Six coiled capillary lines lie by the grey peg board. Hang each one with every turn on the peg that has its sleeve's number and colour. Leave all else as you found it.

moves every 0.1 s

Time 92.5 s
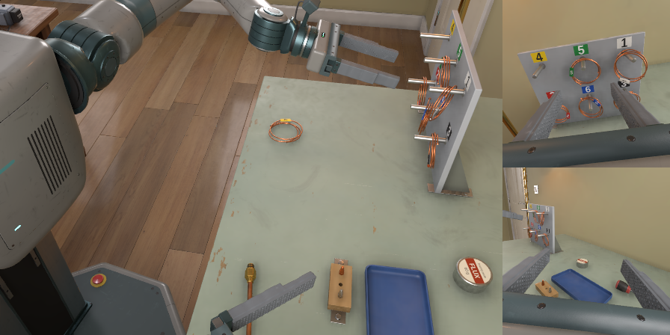C544 R529627317583507555554506416128e427693279 L572626453595525481480501402087e467612540

L468519499506508514500
L462524501508509517500
L457529503509510520500
L455530504509510521500
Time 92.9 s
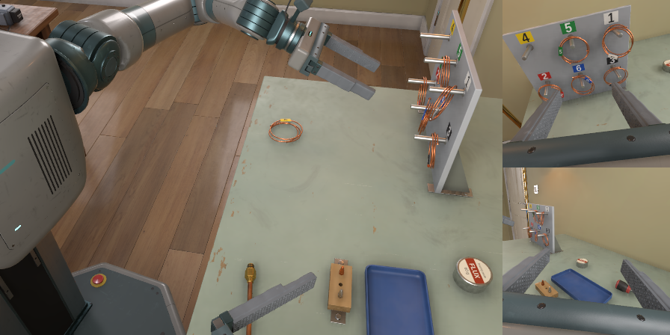C544 R529627317583507555554506416128e427693280 L564632453589539476472504404090e462630540

L454531504509510522500
L453530503510510522503
L453530504510510523500
L453530504510510523500
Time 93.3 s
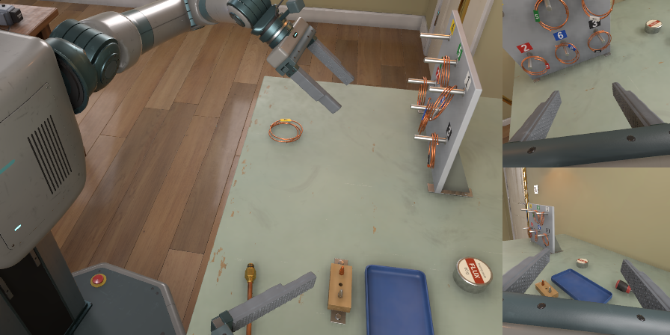C544 R529627317583507555554506416128e427693280 L548643454572563472459506409093e459633540

L453530505510510523500
L453530506510510523500
L452529506510509523500
L453528506510509522500
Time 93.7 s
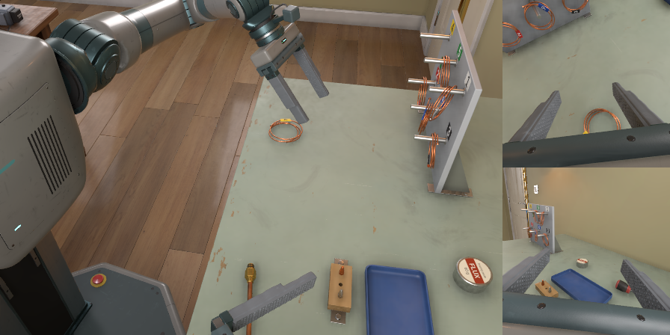C544 R529627317583507555554506416128e427693280 L533653456551581472448504415093e458632541

L459523505508508519500
L467518505507506515500
L479511503504504510500
hold
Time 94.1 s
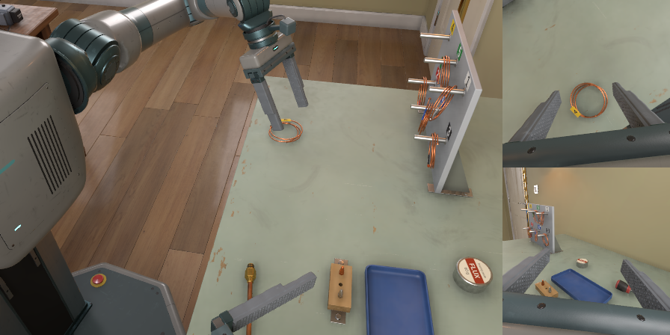C544 R529627317583507555554506416128e427693280 L523659458535590476442501419093e458630541

L495502500501501503500
L498500500
hold
hold
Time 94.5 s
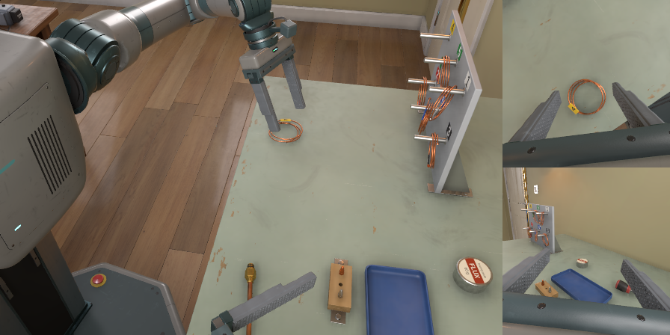C544 R529627317583507555554506416128e427693280 L521660458532592476441500420093e459629541

L499506501500500500504
L499513501501500500505
L499521501
L498524501
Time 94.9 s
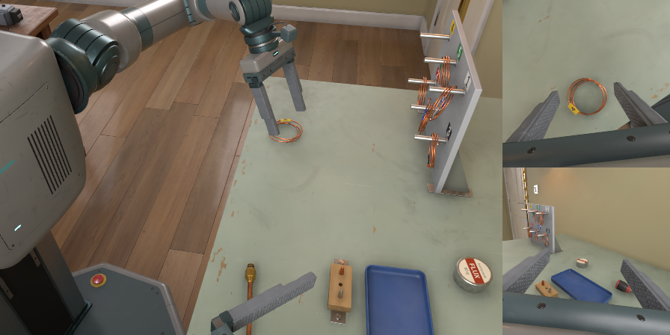C544 R529627317583507555554506416128e427693280 L521664458531592477441500420098e458631541

L498522501
L498516500
L499509500
hold
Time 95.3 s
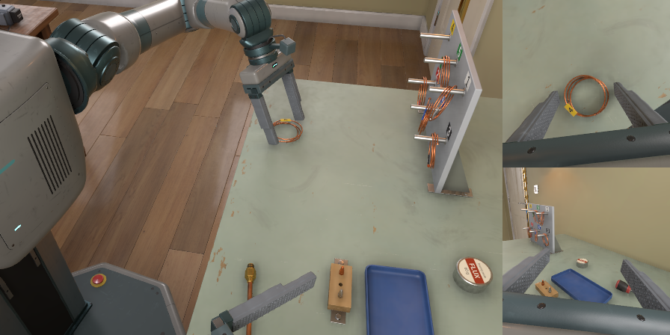C544 R529627317583507555554506416128e427693280 L521670459531592477441500420098e456635541

hold
L499500500500500500472
hold
hold
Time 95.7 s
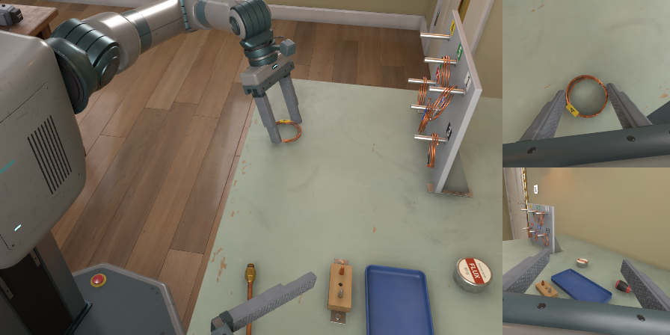C544 R529627317583507555554506416128e427693280 L521670459531592477441500420073e455635541

hold
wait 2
L501489499499500499500
L505479499498499497500
L515464500496498493500
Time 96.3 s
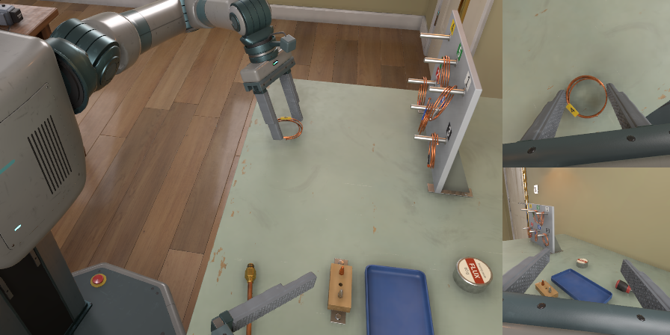C544 R529627317583507555554506416128e427693280 L522667459533591476441500419073e456635541

L525455503494496488500
L536453508493494484500
L542456512492491481500
L546459515491490479500
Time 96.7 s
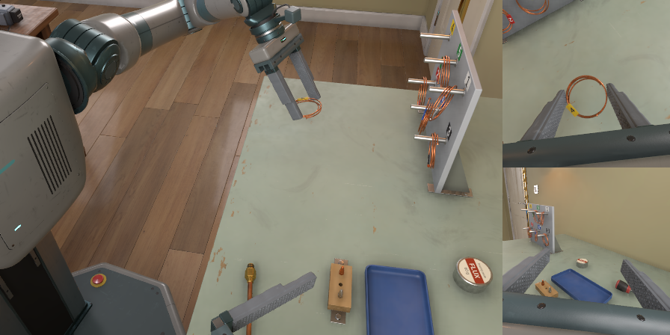C544 R529627317583507555554506416128e427693280 L531655460546584472446502416073e456636540

L548461516491489478500
L548461517491489477500
L548461517491489477500
L547461517491489477500
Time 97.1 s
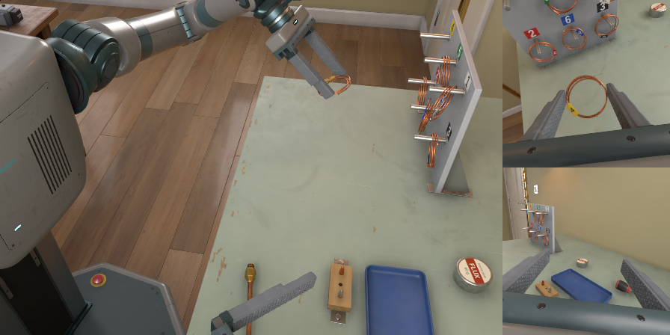C544 R529627317583507555554506416128e427693280 L549641466570565471458505409073e455643539

L547461518491489477500
L547460518491489477500
L546460518491489477500
L546460519491489477500
